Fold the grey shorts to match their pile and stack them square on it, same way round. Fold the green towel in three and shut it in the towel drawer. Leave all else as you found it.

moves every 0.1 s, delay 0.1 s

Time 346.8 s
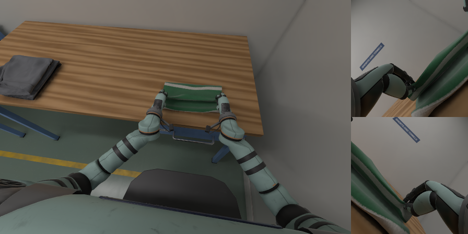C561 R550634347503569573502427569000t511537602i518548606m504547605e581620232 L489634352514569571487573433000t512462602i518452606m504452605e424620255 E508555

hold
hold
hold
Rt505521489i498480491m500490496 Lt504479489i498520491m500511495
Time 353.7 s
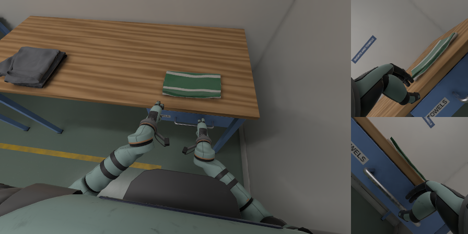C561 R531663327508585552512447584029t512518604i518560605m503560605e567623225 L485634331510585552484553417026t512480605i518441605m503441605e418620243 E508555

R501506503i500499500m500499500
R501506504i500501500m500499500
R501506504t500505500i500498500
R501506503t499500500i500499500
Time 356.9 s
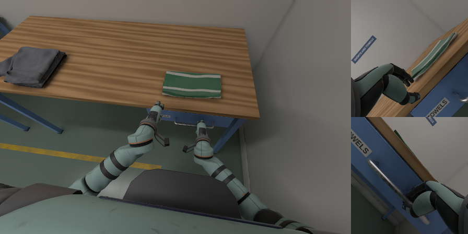C561 R532670330508585552512447584000t514535602i521544603m504545603e566623228 L485634331510585552484553417026t512480605i518441605m503441605e418620243 E508555

hold
R499495497
R499495495
R498496492
R497496490t502524487i495486492
R497496489
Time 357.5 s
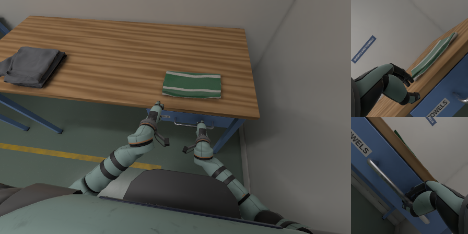C561 R532670329508585552512447584000t514536602i522545604m504545603e566623227 L485634330510585552484553417026t512480605i518441605m503441605e418620242 E508555

R498496489
R499496489t504523487i500482491m500494497
R500496489e504500494
R500496489
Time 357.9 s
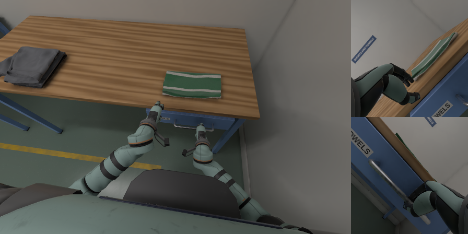C561 R531670326507585552512447584000t512537602i515546604m504545603e566623224 L485634330510585552484553417026t512480605i518441605m503441605e418620242 E508555

hold
hold
R500496497
hold
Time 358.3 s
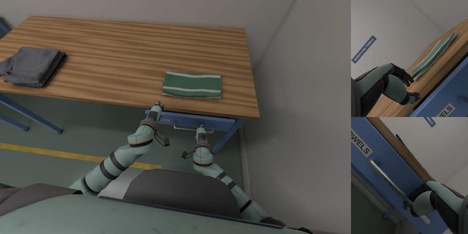C561 R531670324507585552512447584000t513537602i518545604m504544603e567623223 L485634331510585552484553417026t512480605i518441605m503441605e418620243 E508555

B499500500
B492500500
B480500500
B466500500
B455500500
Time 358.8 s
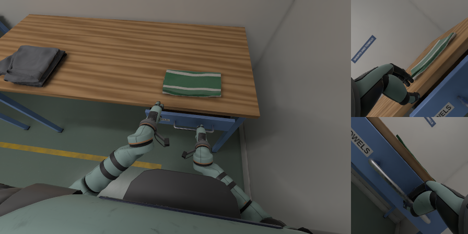C561 R531670323507585552512448584000t513538602i518545604m504544603e566623219 L484634329510585552484553416026t512480605i518441605m503441605e418619239 E508555

B447500500
B442499501
B442499501
B446500500
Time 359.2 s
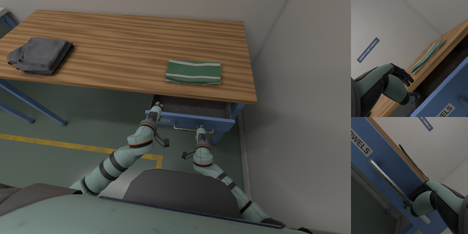C561 R531670323508585552512447584000t513538602i518545604m504544603e567623223 L485634330510585552484553417026t512480605i518441605m503441605e418620242 E508555

B454500500
B465500500
Rt505523488 B478500500
B491500500
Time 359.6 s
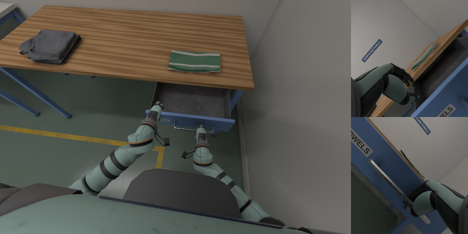C560 R531670325508585552512447584000t513537602i518545604m504544603e567624225 L485633332510584553484554417026t512480605i518441605m503441605e419620245 E508555

R500496501500500500500t503524487i499484492m500494497
hold
hold
Rt504526486
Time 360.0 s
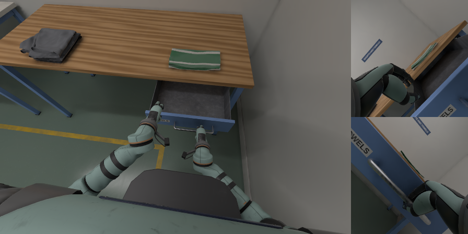C561 R531670323507585552512447584000t513537602i516544603m504542602e567623223 L485634331510585552484553417026t512480605i518441605m503441605e418620243 E508555

hold
hold
hold
R500498499
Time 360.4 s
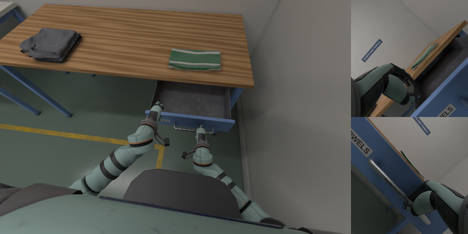C561 R531670324508585552512447584000t513537603i516544603m504542603e567623223 L485634331510585552484553417026t512480605i518441605m503441605e418620243 E508555

B499500500
B497500500
B496500500
B494500500
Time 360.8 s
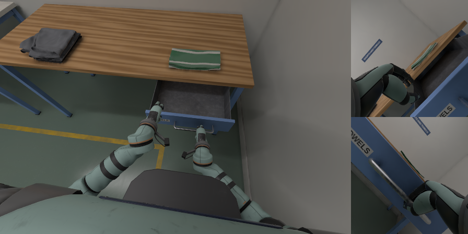C561 R531671324508585553512447584000t513538602i516545604m504543603e567623224 L485634331510585552484553417026t512480605i518441605m503441605e418620243 E508555

R500497497i500483492m500494497 B493500500
B492500500
B491500500
B490500500
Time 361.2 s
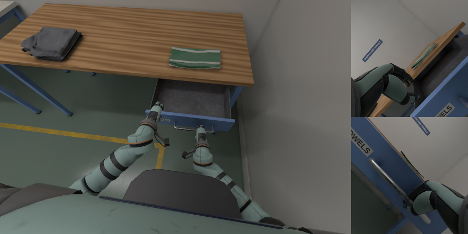C561 R531671324508585552512447584000t513539602i518545604m505543603e567623224 L485634330510585552484553417026t512480605i518441605m503441605e418620243 E508555

B490500500
B490500500
B490500500
B491500500
